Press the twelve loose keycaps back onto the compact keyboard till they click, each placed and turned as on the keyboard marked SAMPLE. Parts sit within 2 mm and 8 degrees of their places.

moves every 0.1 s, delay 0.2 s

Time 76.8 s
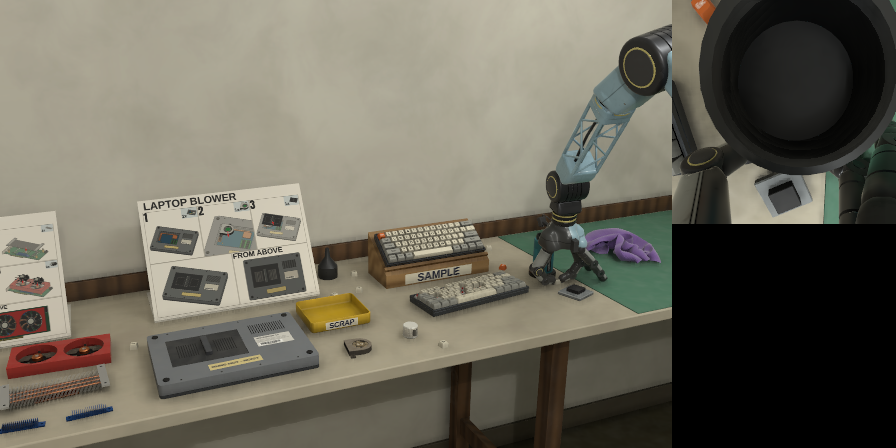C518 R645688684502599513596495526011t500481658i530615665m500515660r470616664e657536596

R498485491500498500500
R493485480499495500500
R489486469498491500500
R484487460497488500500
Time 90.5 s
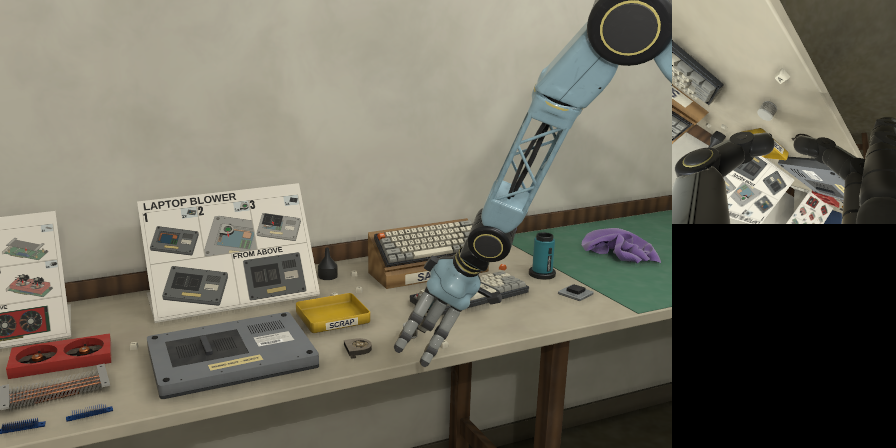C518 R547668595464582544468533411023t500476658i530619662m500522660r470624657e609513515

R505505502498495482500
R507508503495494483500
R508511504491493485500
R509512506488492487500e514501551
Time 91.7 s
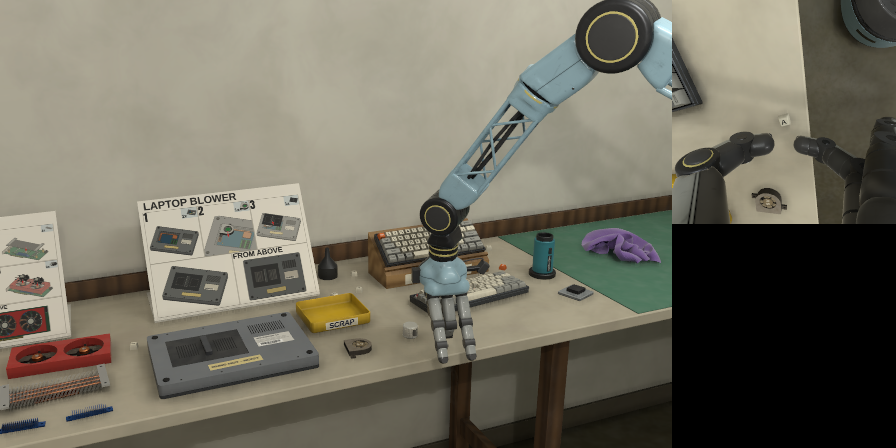C518 R556678599501600507516507402023t500476658i530619662m500522660r470624657e618521550

hold
R501500500498500501500
hold
hold
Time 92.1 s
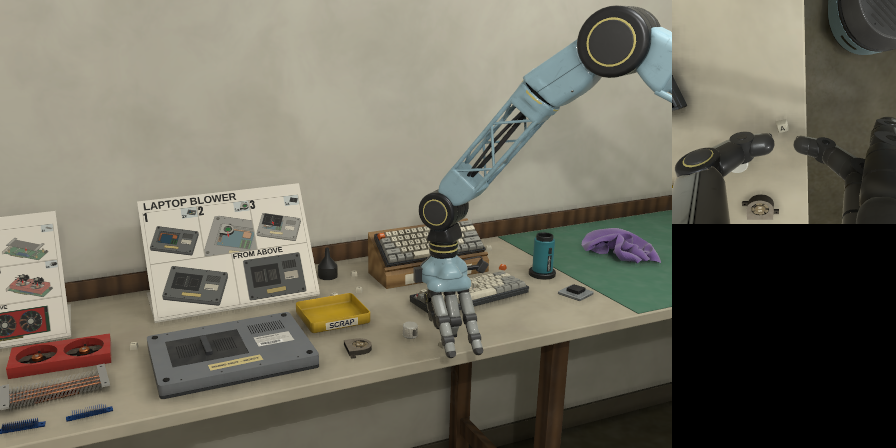C518 R557679600501600496522496402023t500476658i530619662m500522660r470624657e622525560

hold
hold
R500500500
hold
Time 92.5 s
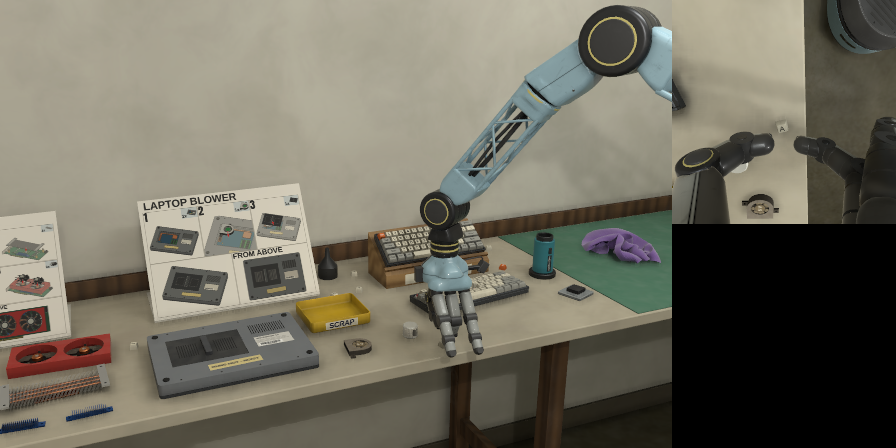C518 R557679600500600495521495402023t500476658i530619662m500522660r470624657e623524561

hold
R500497500
R500493500500501499500
R500492500500505499500
R500493500500510500500t500502500i500506495m500498500
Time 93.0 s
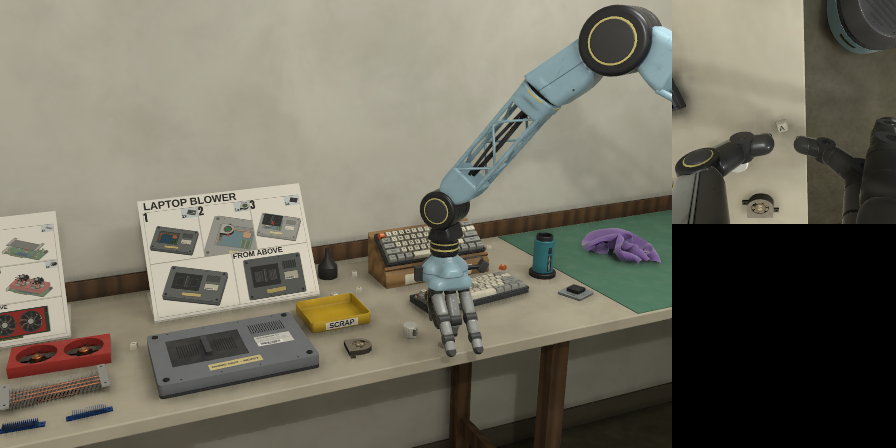C518 R557678600501600495521495402023t500476658i530619662m500522660r470624657e623524561

R500497500500515501500t500503499i500505495m500498499
R500499500500517500500t500505498i500502498m500493497r500496504
R500501499500519500500t500501500i500503497m500499500r500501500
R500502500500519500500t500503498i500502498m500495498r500497502
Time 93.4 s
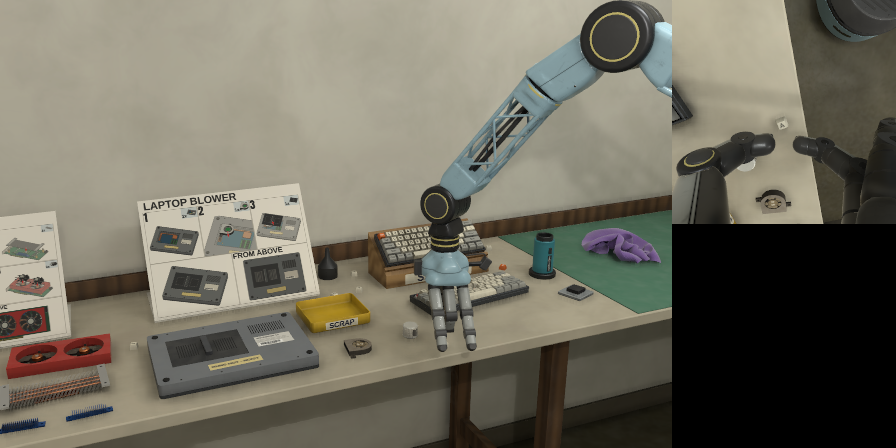C518 R557676600500600495504495400019t500478658i530621660m500521660r470624657e623522559

R500502500500519500500t500499501m500502502r500502498
R500502500500519500500m500501501
R500501500500519500500r500503497
R501501500500519501500i500503497r500505496e493499490
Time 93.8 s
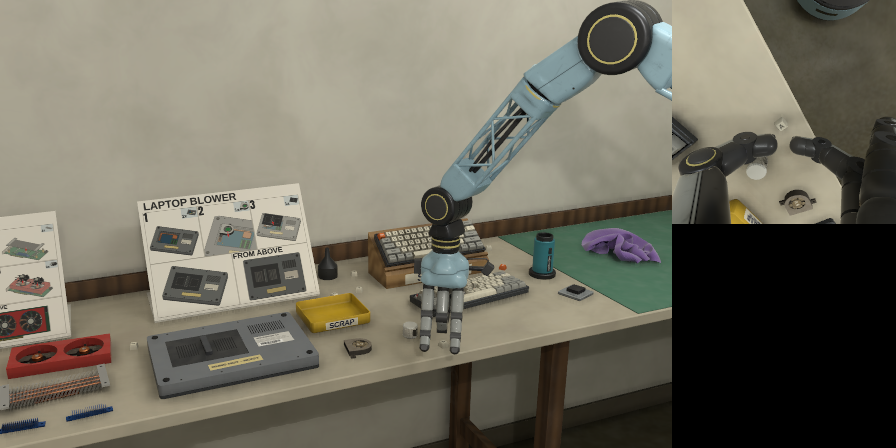C518 R557677600499600495476495403014t500480657i530619662m500518659r470620661e621523557

R500501500500519501500
R499502500501519500500i500503497
R500502501501519500500i500504497
R500501500500519500500
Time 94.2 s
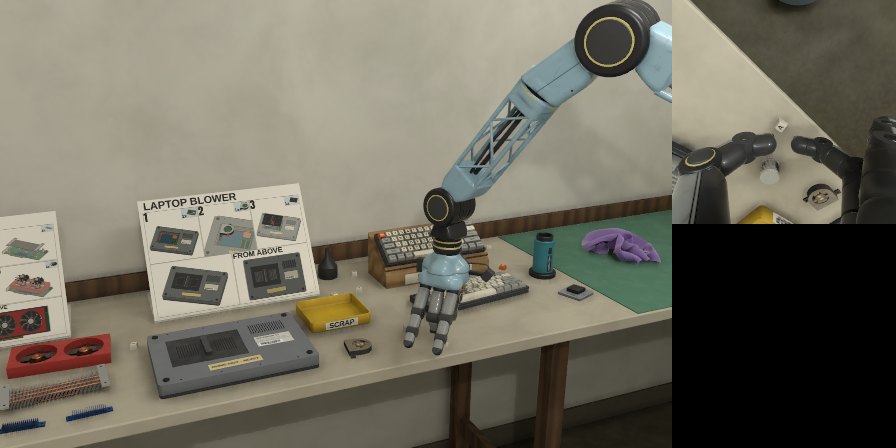C518 R557678600497600495450494414017t500479658i530617664m500519660r470623659e619522553

R500501500500519500500
R500501500500519500500i500505496
R500502499500518500500i500505496
R500501500500517501500i500504496
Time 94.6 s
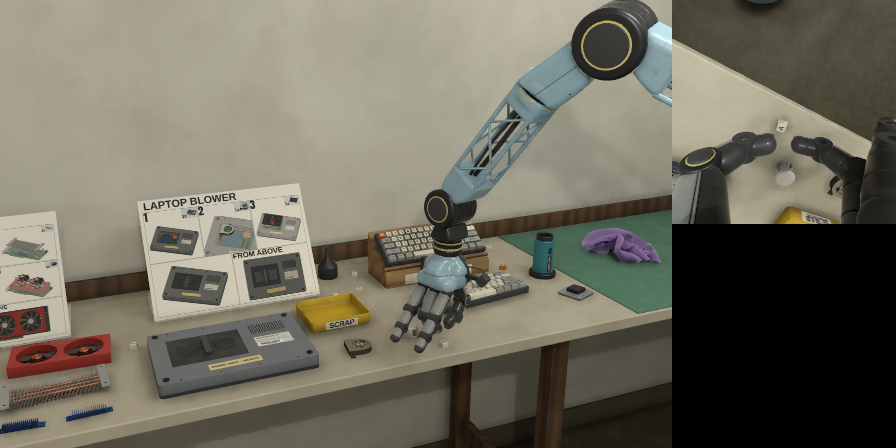C518 R557679600496600496427495432017t500479658i530620661m500519660r470623658e616523550

R500501500500513501500
R500501500500509500500i500503497
Ri500503497
hold
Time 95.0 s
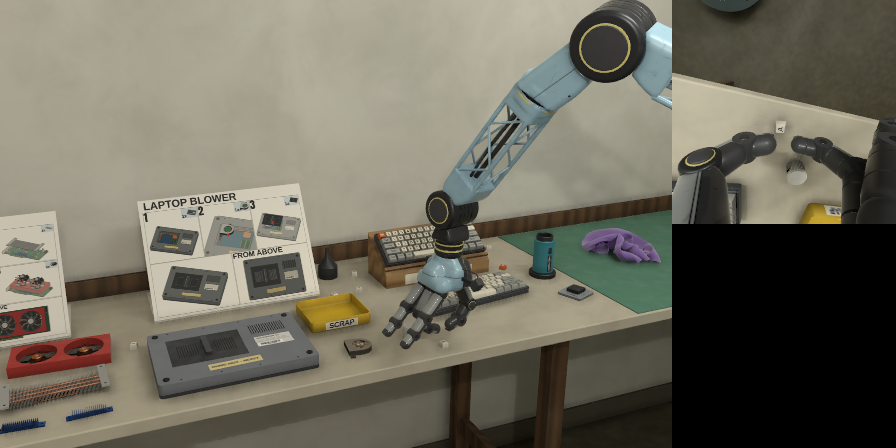C518 R557679600495600497414494450017t500479658i530621660m500519660r470623658e615523547

hold
hold
Ri500503497
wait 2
R500502500i500503497
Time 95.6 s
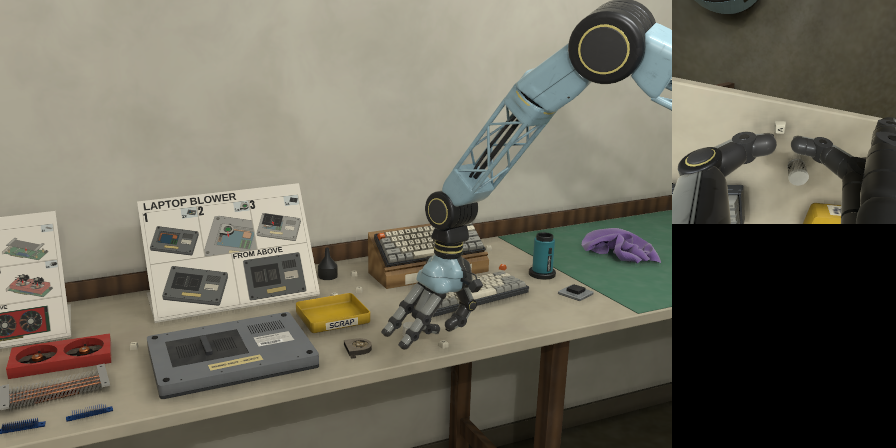C518 R557679600495600497413495452017t500479658i530620661m500519660r470623658e614523547

R501505500
R501510500i500503497
R501514500i500503497
R501516500i500503497
R501515500i500503497
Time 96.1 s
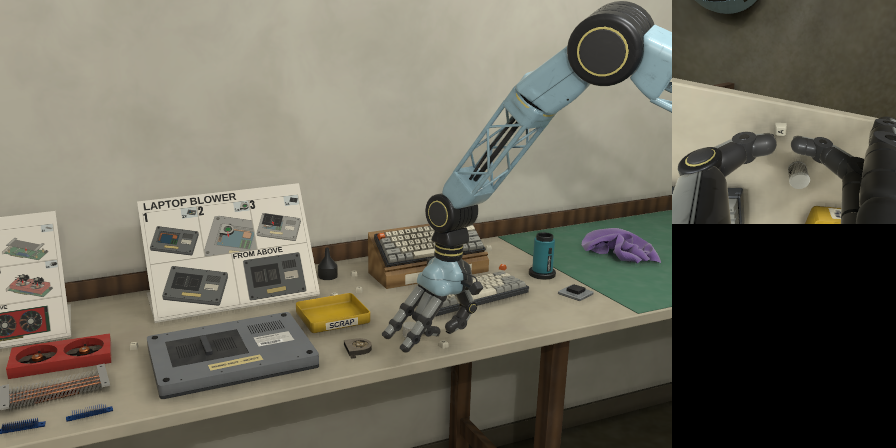C518 R557682600495600497413495452017t500479658i530618663m500519660r470623658e614525547

R501511500i500504496
R500506500
R500502500i500506495
hold
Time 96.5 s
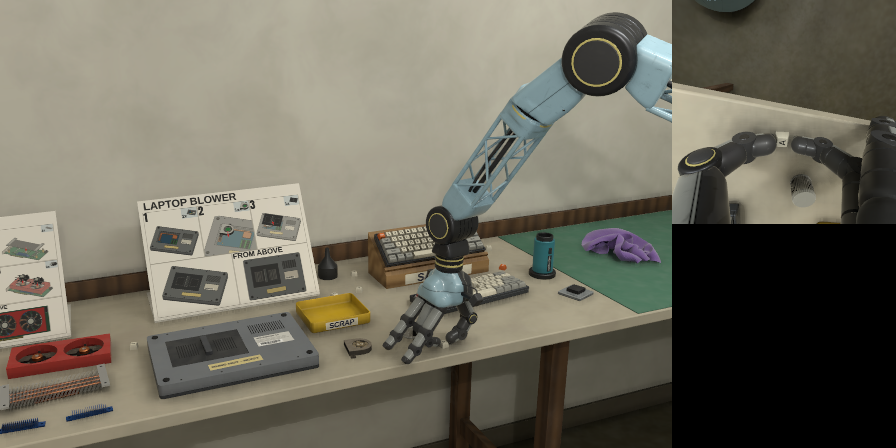C518 R558688600496600497413495452017t500479658i530615665m500519660r470623658e613529549

R500500500t500502500i500509492m500499500r500501499
Rt500505500m500495500
hold
Rt500505500m500495500
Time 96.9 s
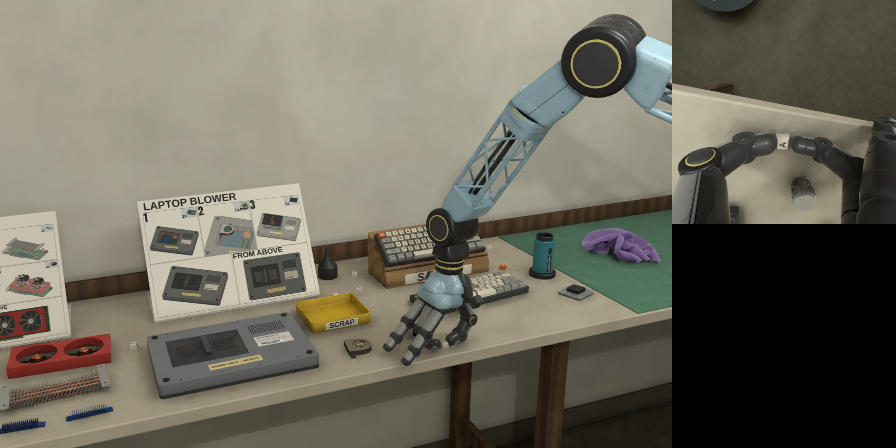C518 R557688600495600497413495452016t500479658i530618663m500519660r470623658e613529549

Rt500500499m500499499
Ri500502498m500498498r500499500
Ri500500499r500498502
Rt500502499i500499500m500497499r500498502
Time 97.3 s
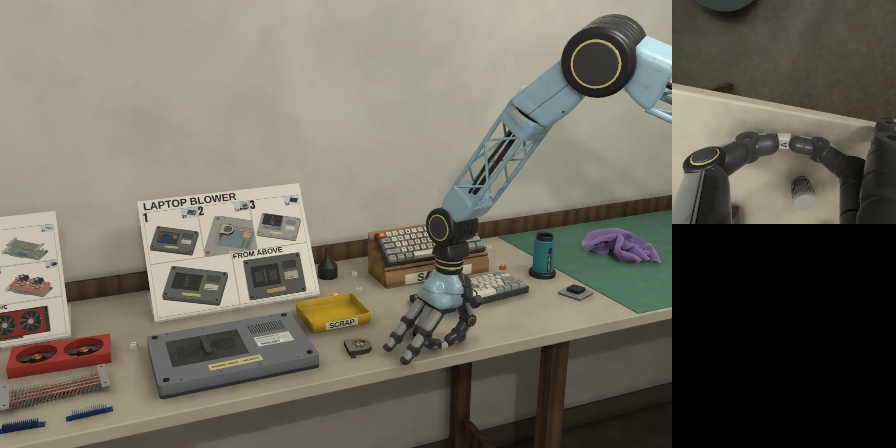C518 R557688600495600497413495452010t500482659i530620661m500516661r470623659e613529549

hold
Ri500502498r500499500
hold
R500499500
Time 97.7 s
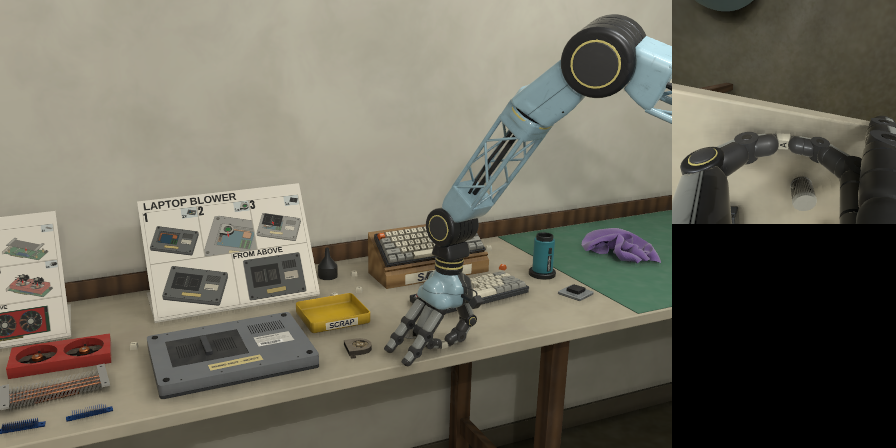C518 R557688600495600497413495452011t500481658i530614666m500515660r470619662e612529549

R500497500r500496503
R500493500
R500487502500499500500
R501484505500496500500
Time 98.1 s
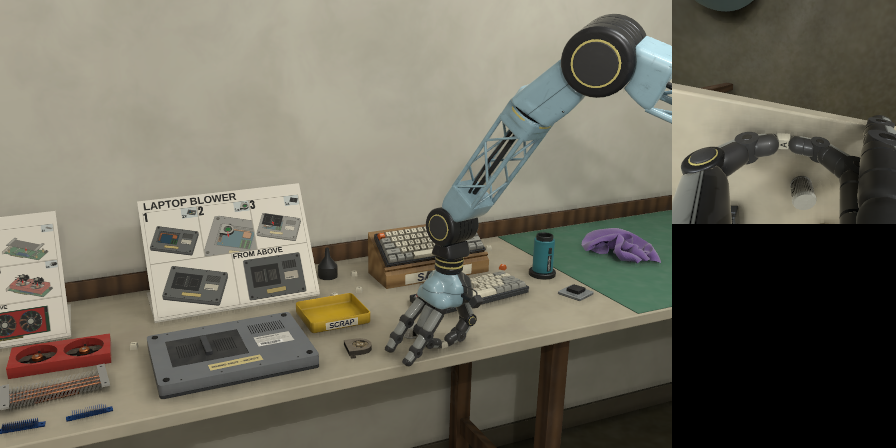C518 R557688600495600497413495452010t500482658i530613667m500515660r470617663e613529549

R502486511500491500500
R502490517500486499500
R502492521500483499500e507503513
R502492521500482499500e508503514
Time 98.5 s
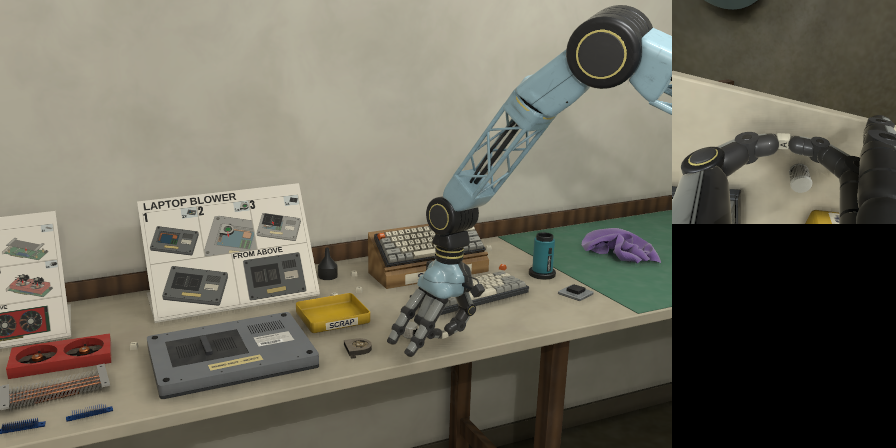C518 R558682602495600497416495446010t500482658i530613667m500515660r470614666e615526550

R503492523500482500500e509503516
R503492523500482500500e510503517
R502493523500482500500e510504516
R501493522500481500500e510505516
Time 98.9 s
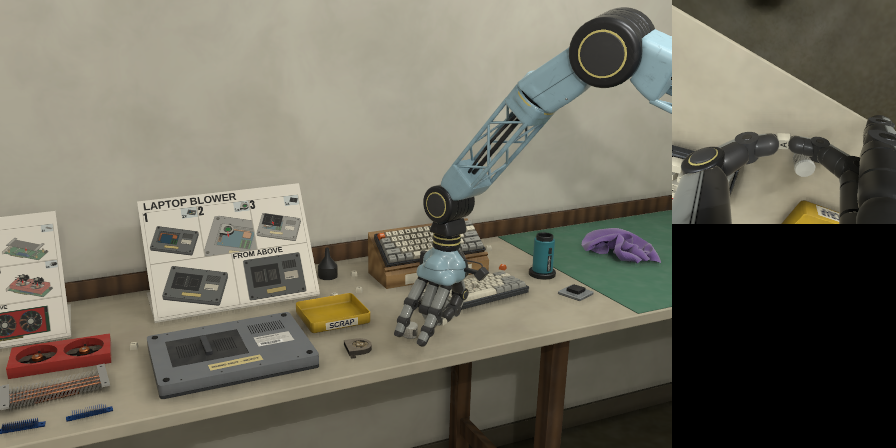C518 R558679611497600496433495426010t500482658i530613667m500515660r470614666e618527556

R503493522500481500500
R503493522501482500500
R502494522501482500500
R501494522500482499500
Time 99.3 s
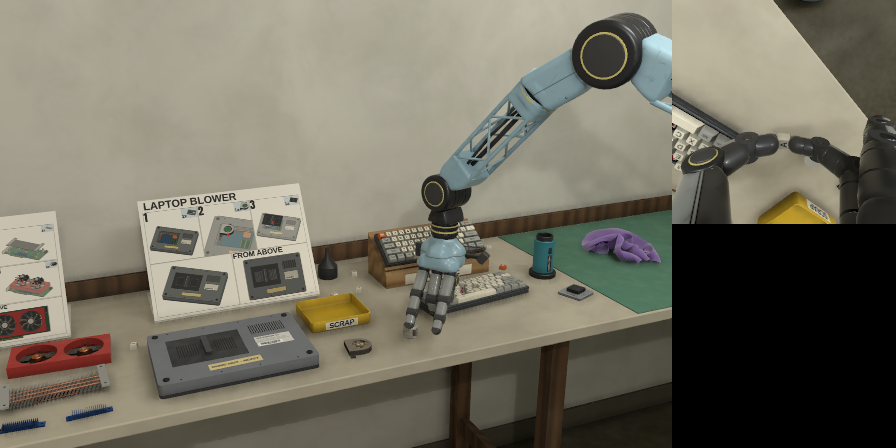C518 R559676621498600496456495410010t500482658i530613667m500515660r470614666e623529564

R502494523500482499500
R503495522500482500500
R503498521500482500500
R502501522501482500500
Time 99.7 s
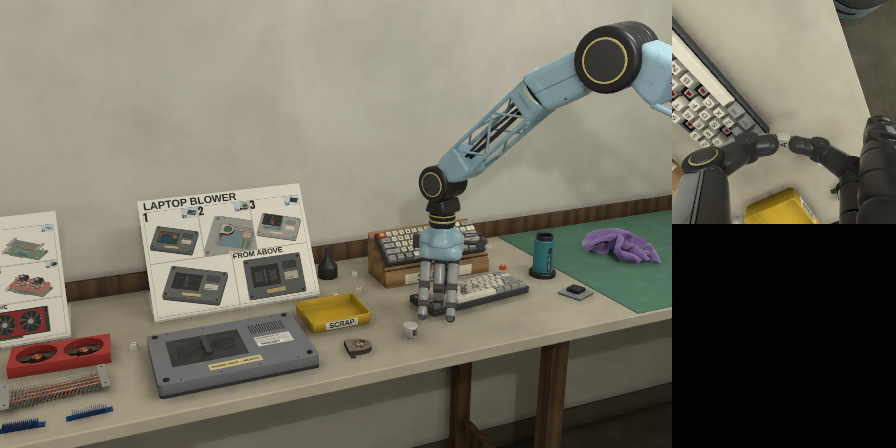C518 R560673631499600496482496402010t500482658i530613667m500515660r470613666e626532570

R502505523501482500500
R502506522500482500500
R502506522500482500500
R502506522501482500500
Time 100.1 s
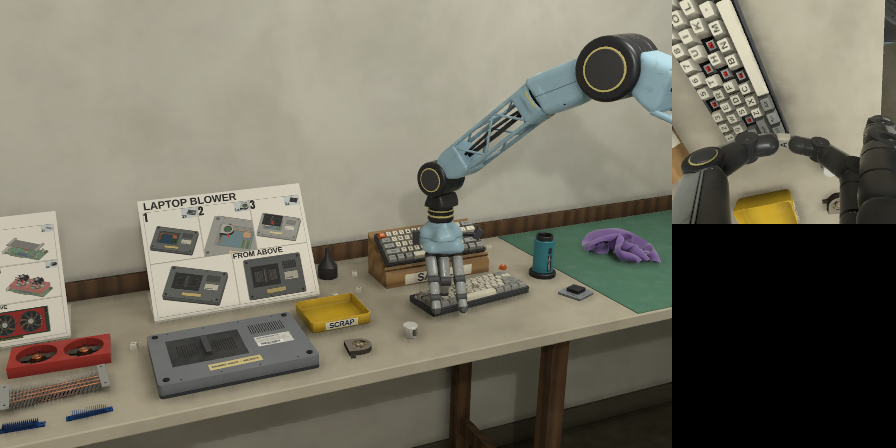C518 R561673640500600496510496401010t500482658i530613667m500515660r470613666e629538577

R502506519501483500500
R502505517500486500500
R501503512500490500500
R500502507501494500500
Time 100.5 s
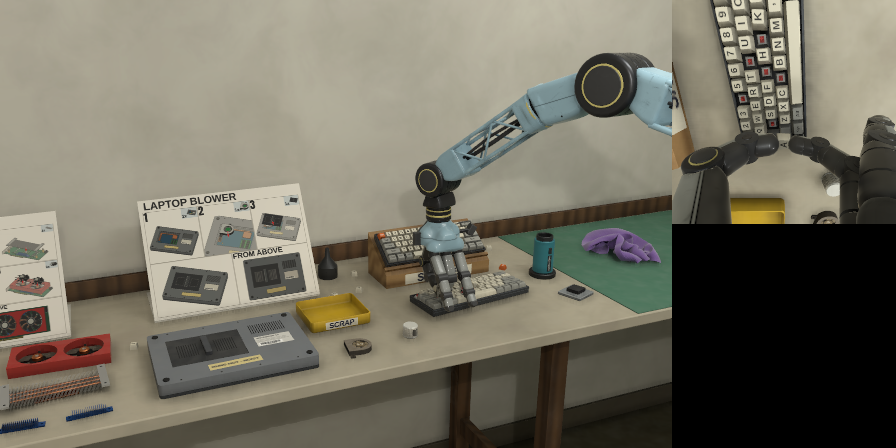C518 R561676649501600497535496407010t500482658i530613667m500515660r470613666e632546582

hold
hold
hold
hold
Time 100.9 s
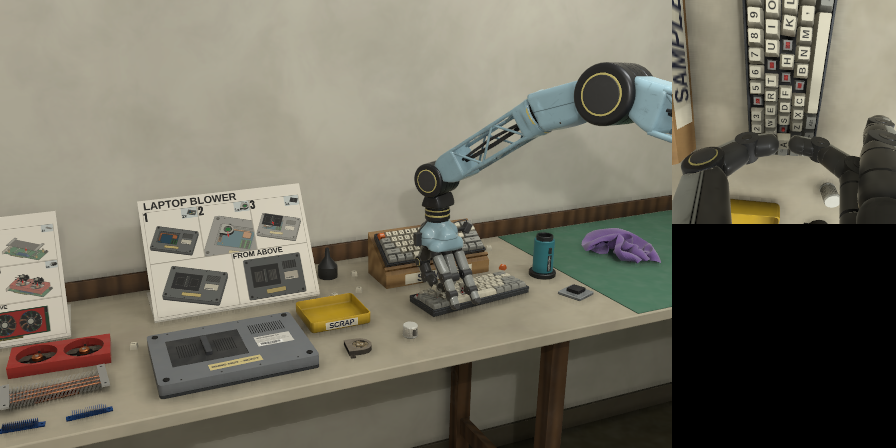C518 R561677653502600497545497411010t500482658i530613667m500515660r470613666e632550584

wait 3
R501502500
R501506501
R501509501
R501509500
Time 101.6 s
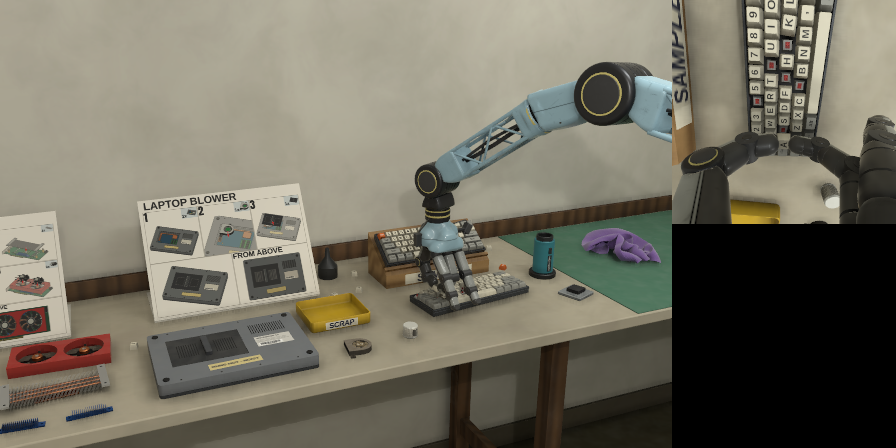C518 R562677653502600497545497411010t500482658i530613667m500515660r470613666e632550584

R500506500
R500504500t500501499i500504497m500498499
Rt500501500i500502499m500499500
Rt500499500i500501500m500501500
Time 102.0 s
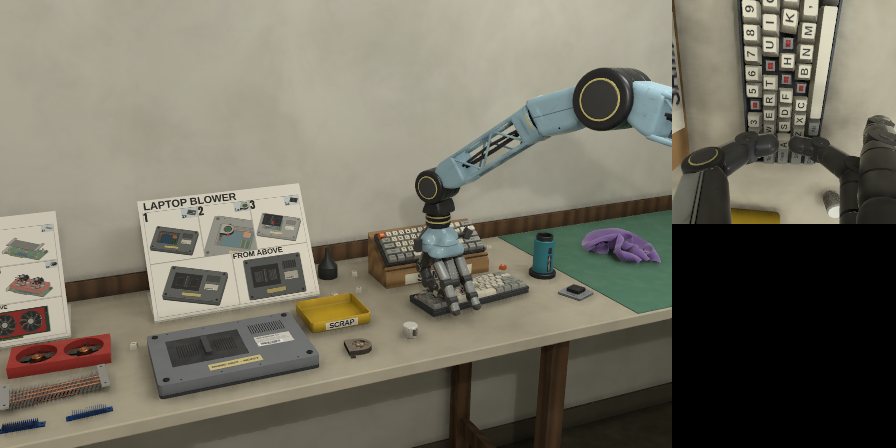C518 R562681653502600497545497411010t500482658i530613667m500515660r470613666e632552585

hold
Rt500498500m500501500
Rm500501500
Rt500496501m500502500
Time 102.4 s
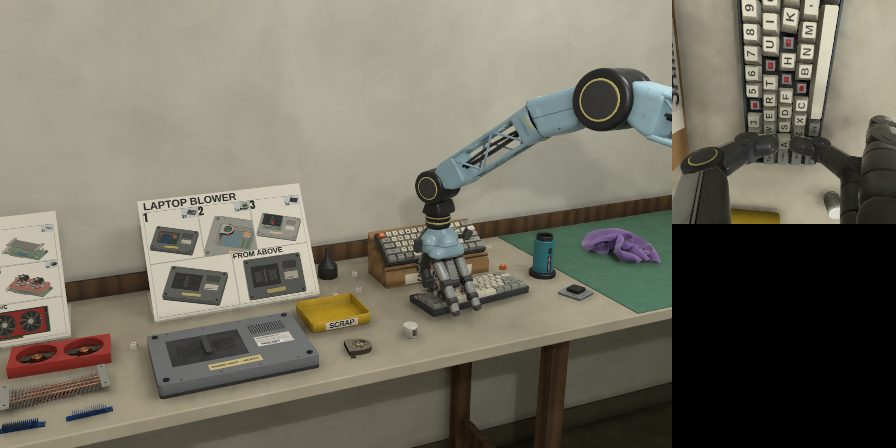C518 R562681653502600497545497411012t500481657i530613667m500517660r470613666e632553585

Rm500503500
Rt500496501m500502500
hold
Rt500497501
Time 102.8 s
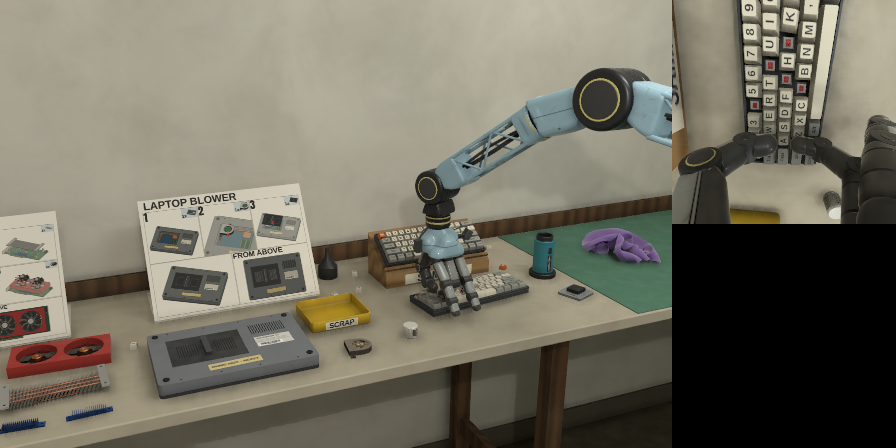C518 R562681653502600497545497411017t500479657i530612667m500519660r470613666e632553585

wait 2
R500497498498500499500
R501494495496500498500
R503494491494500498500t500500501i500504497r500503498
R506495488494500498500t500502500i500508494r500507495
R506498489495500498500i500507495r500508493
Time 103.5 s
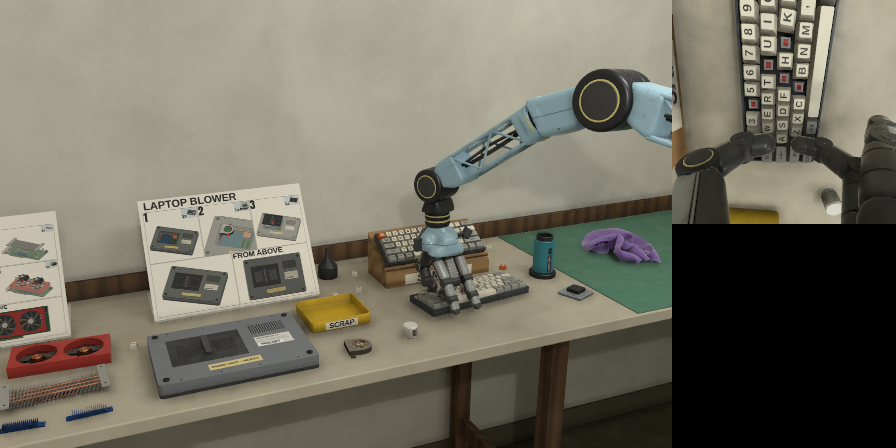C518 R562680652503600495545494411019t500477658i530612667m500519660r470613666e632553585

R503500492497500498500i500506495r500507494
R501503497i500506495r500505496
R500505500i500506495
R500508501
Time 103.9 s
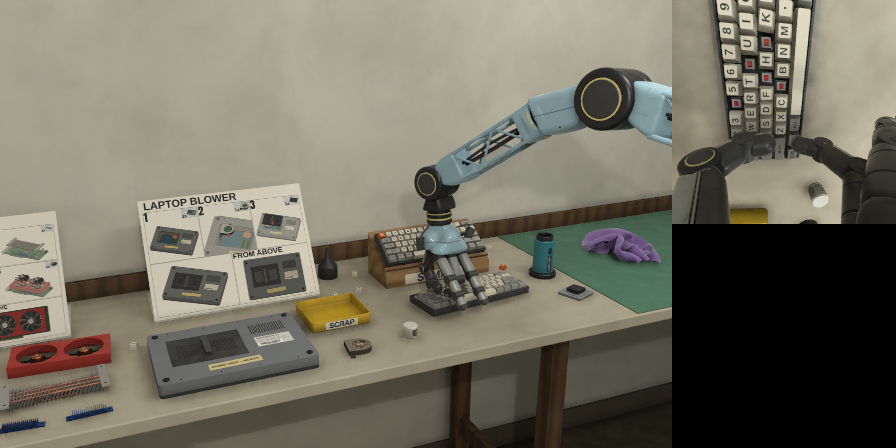C518 R564679648506599488544487411018t500478658i530619662m500519660r470621660e633553586

R500509500
R500508500
hold
hold
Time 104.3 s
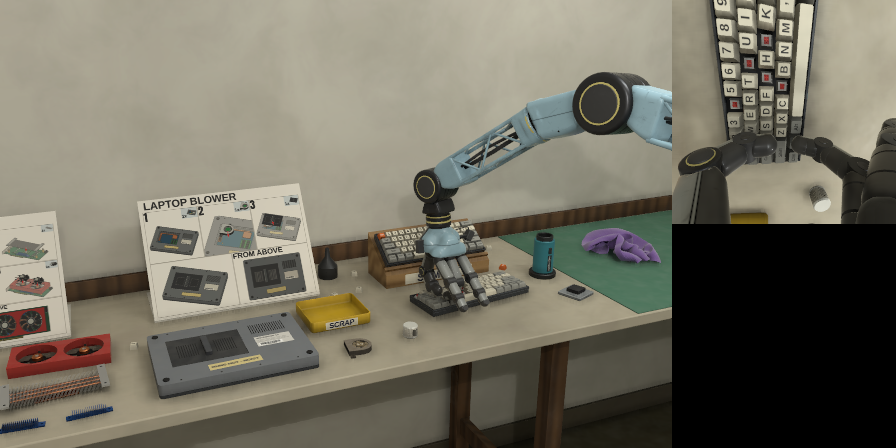C518 R564681648506599488544487411016t500480656i530624658m500519660r470624657e632555586

Rt500497503
Rt500497504
R501502498t500496504
R502497498
R507490496501499500500t500496504e502480495
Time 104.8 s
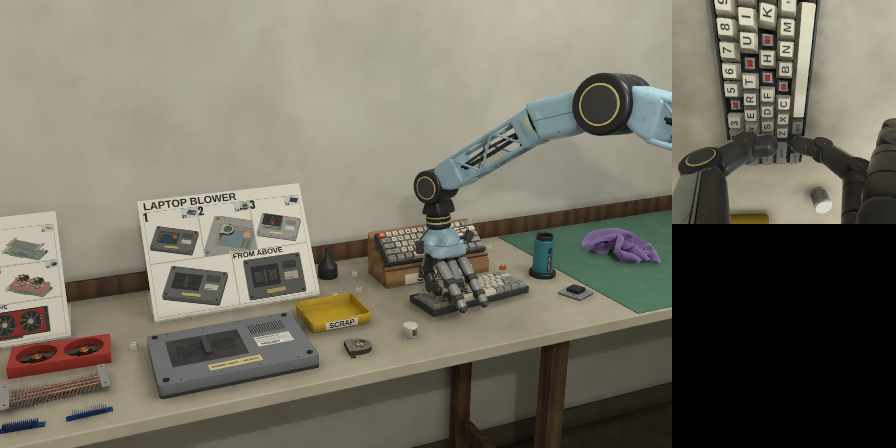C518 R564681648506599489544487411015t500480656i530624658m500519660r470624657e632555586

R514483494504498501500t500495503m500502500
R521476491507496502500t500497500m500503500r500500499e518447494
R527475489508495503500t500499498e529443497
R530476487508495504500r500501499e534444497
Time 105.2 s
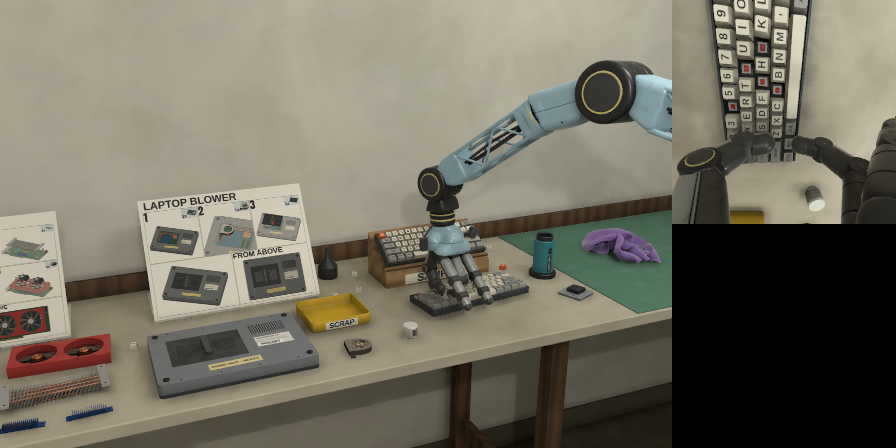C518 R568676646505600493546491412021t500476660i530624658m500520660r470624658e636540584

R532476485510495504500e537445495
R534475484511494504500e539448493
R537476483511494505500e536449487
R539478482511494505500e527450477
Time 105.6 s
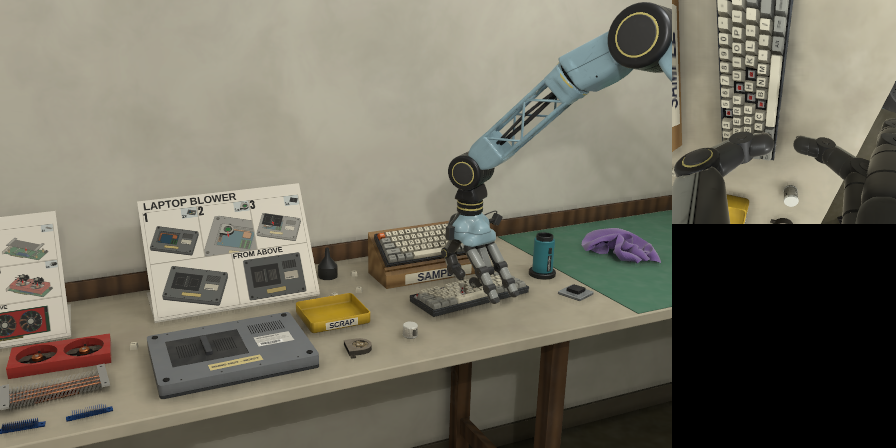C518 R579667642500600505552505415023t500475658i530624658m500522660r470625656e647522582

R542481481513493506500
R545484480513493507500
R540488482511494506500
R530493486508496505500
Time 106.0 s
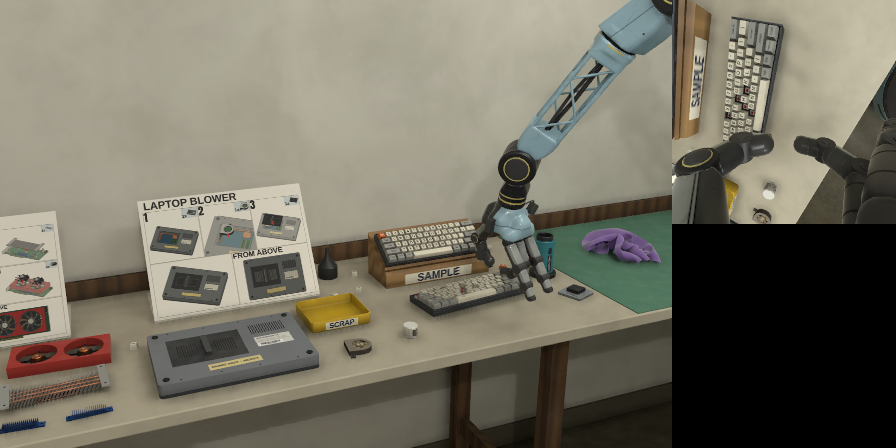C518 R595658636489597523559525423023t500476658i530624658m500522660r470625657e659500573

R522496490507497504500
R522497491507497503500
R523497489507497504500
R524498489507497504500
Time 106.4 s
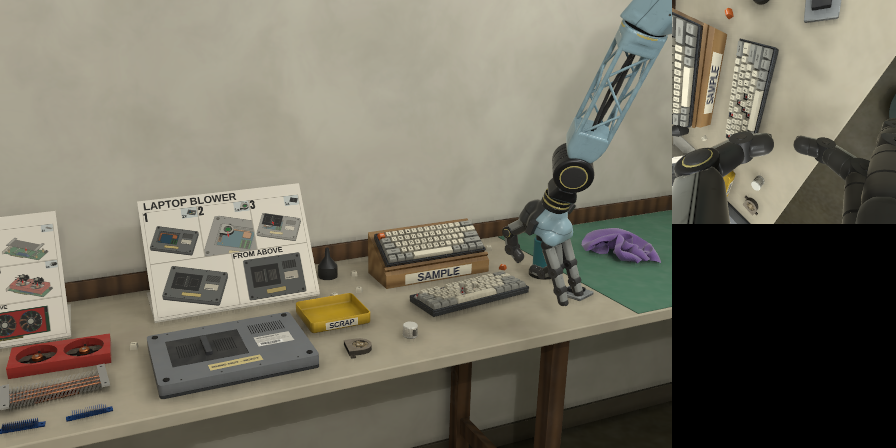C518 R609654630479591535561540432023t500476658i530624658m500522660r470625657e655490558

R519498492506497503500
R512499495504498502500
R506500498
hold
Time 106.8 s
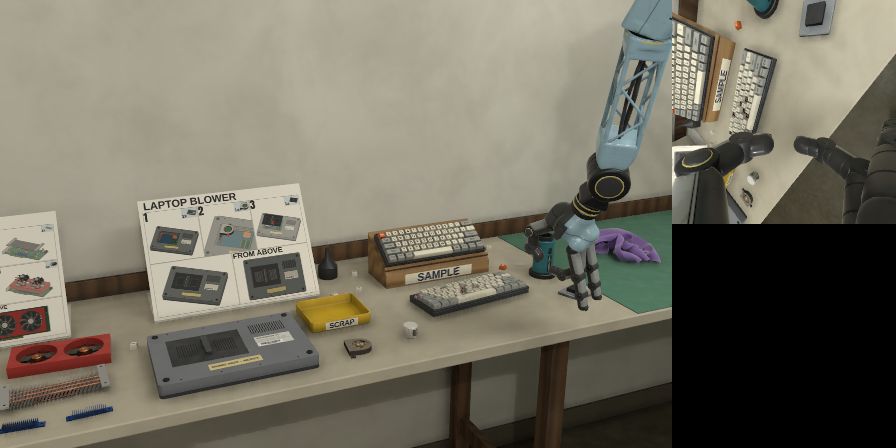C518 R619653626471586543562551440023t500476658i530624658m500522660r470625657e644489546

hold
hold
B503500500
B509500500
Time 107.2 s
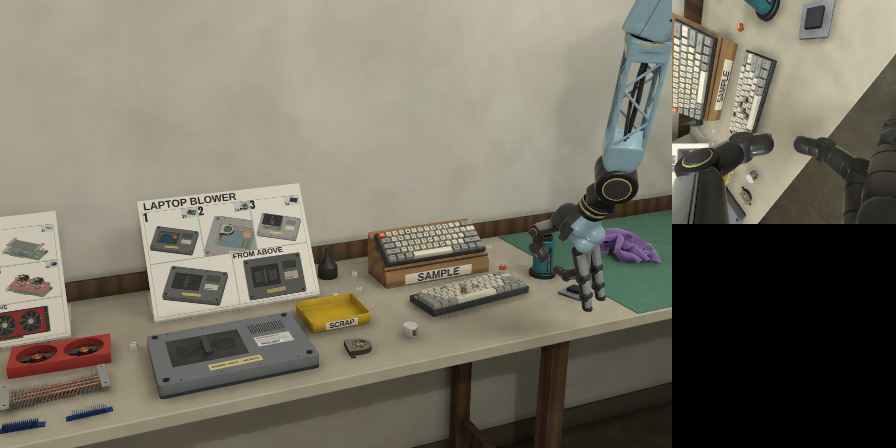C518 R620653626470585543562551441023t500476658i530624658m500522660r470625657e644489545

B518500500
B527500500
B535500500
B543500500
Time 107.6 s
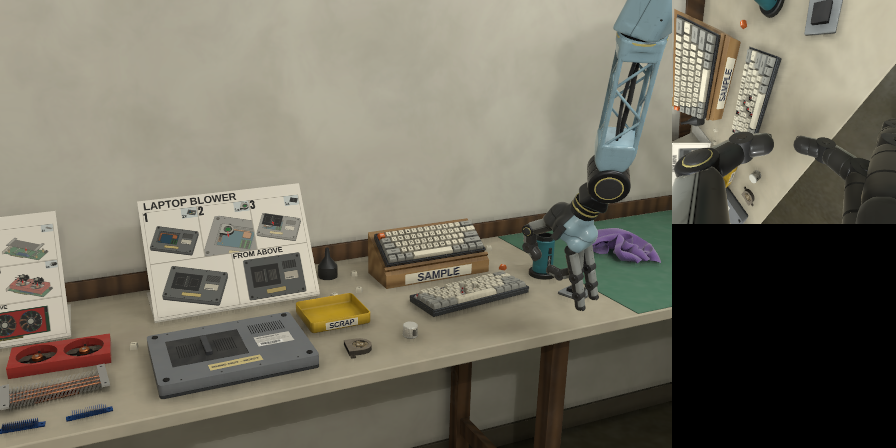C518 R615653627470585543562552441023t500476658i530624658m500522660r470625657e640490547

B550500500
B556500500
B561500500
B565500500
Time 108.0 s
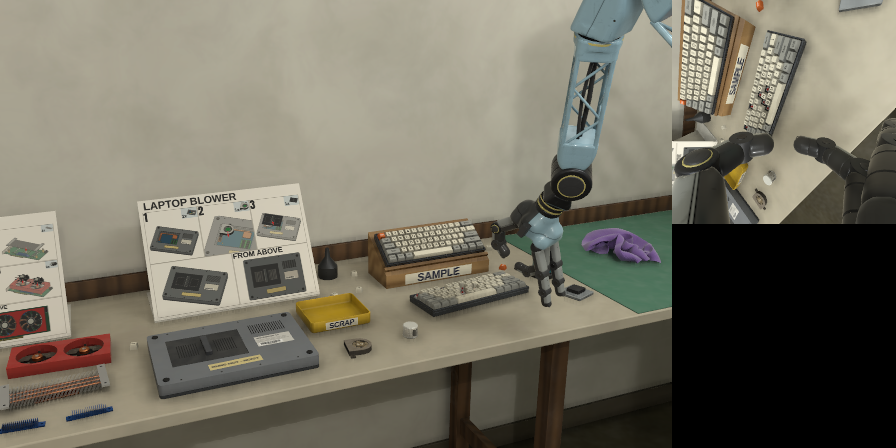C518 R597653634470585543562551441023t500476658i530624658m500522660r470625657e624489553

B569500500
B571500500
B572500500
R501500500 B572500500
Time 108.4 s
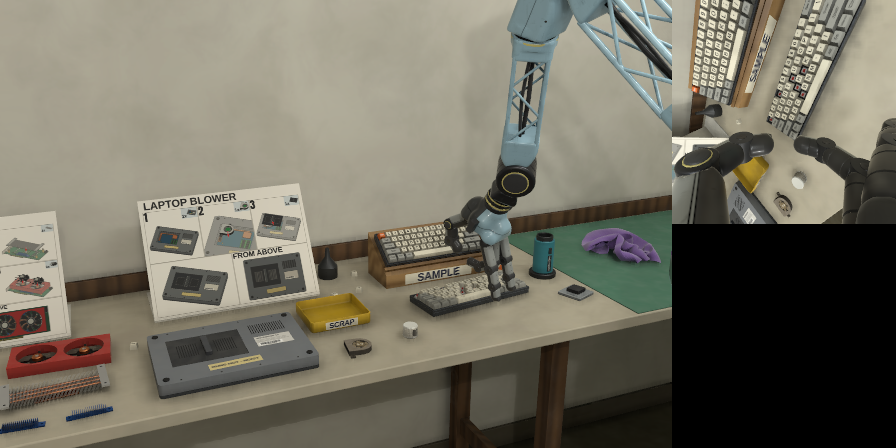C518 R571653643471585543562551441023t500476658i530624658m500522660r470625657e598490562

B571500500
B569500500
B565500500
B561500500
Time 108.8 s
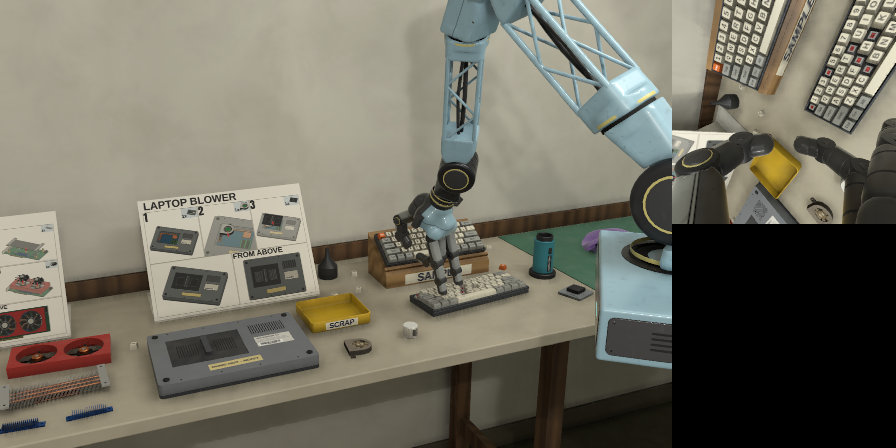C518 R539653655471585543562551441023t500476658i530624658m500522660r470625657e563490574

R500499500500500501500 B555500500
B549500500
B542500501
B534500500
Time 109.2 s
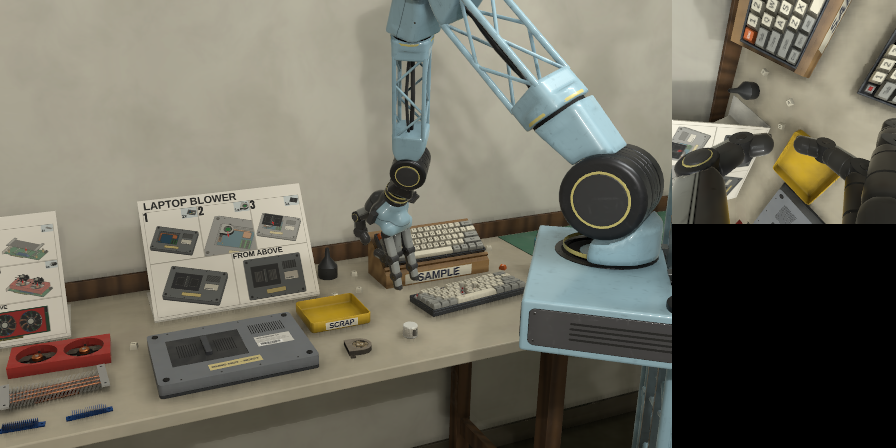C518 R519653662470585543562552440023t500476658i530624658m500522660r470625657e545489581

B526500500
B518500500
B509500500
hold
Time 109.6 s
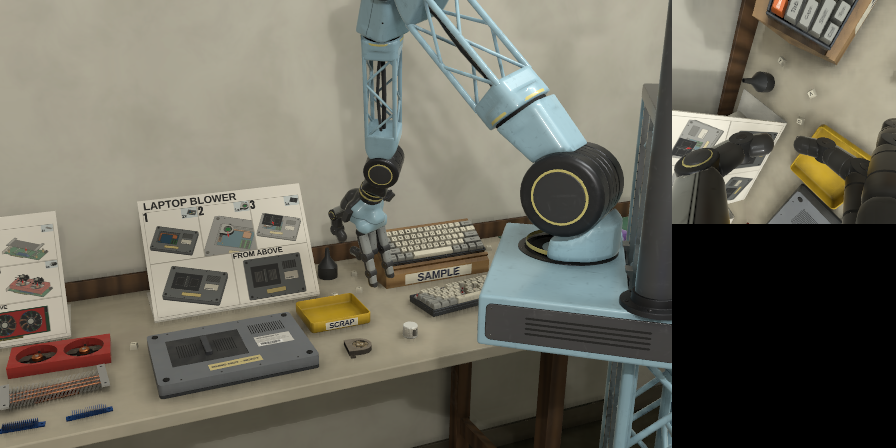C518 R506653666470585543562552441023t500476658i530624658m500522660r470625657e531489586

hold
hold
hold
R501501501499502499500t500503500m500497500
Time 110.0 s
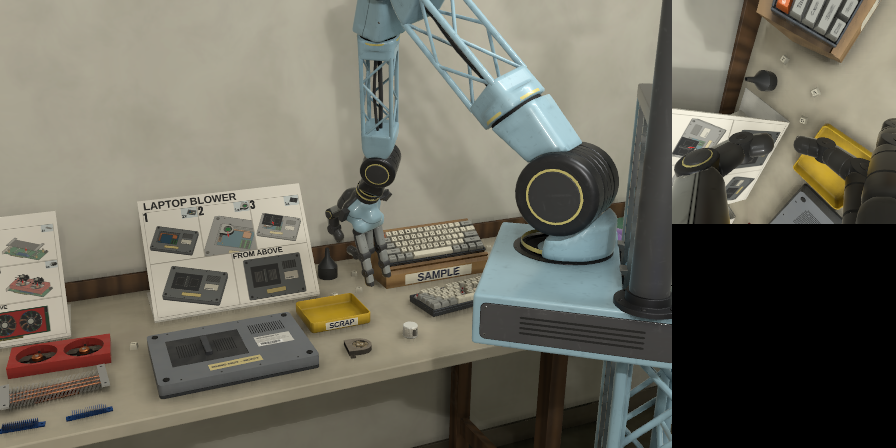C518 R505653667470585543562552441023t500476658i530624658m500522660r470625657e529489587

R503501502498504498500t500503499i500500499m500495498r500498501
R506504504495507495500t500502500i500501499m500499500r500499500
R508506506493510493500t500502499i500501499m500496498r500499501
R509507509492511493500t500506497i500499501m500491496r500497503
